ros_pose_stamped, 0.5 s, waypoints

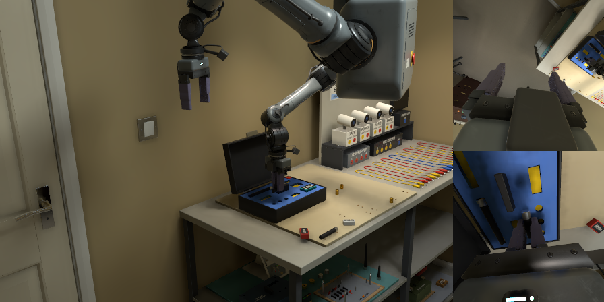R 380 -188 115, 0 0 -100, -92 38 0, 15. L 449 291 545, 0 0 -100, 0 -100 0, 94. Base. Camera -228 1445 803, 43 -85 -29, -90 -44 -4
right_pose: {position: {x: 0.3800, y: -0.1879, z: 0.1146}, orientation: {x: 0.556, y: -0.831, z: 0.000, w: 0.001}}
right_gripper: {position: 0.0145}
left_pose: {position: {x: 0.4485, y: 0.2905, z: 0.5452}, orientation: {x: -1.000, y: 0.000, z: 0.000, w: 0.000}}
left_gripper: {position: 0.0940}
base: {forward: 0.0000, left: 0.0000, turn_left: 0.000}

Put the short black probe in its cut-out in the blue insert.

right_pose: {position: {x: 0.4283, y: -0.1696, z: 0.0938}, orientation: {x: 0.557, y: -0.831, z: 0.001, w: 0.000}}
right_gripper: {position: 0.0075}
left_pose: {position: {x: 0.4483, y: 0.2907, z: 0.5450}, orientation: {x: -1.000, y: 0.000, z: 0.000, w: 0.000}}
base: {forward: -0.0001, left: -0.0002, turn_left: 0.000}
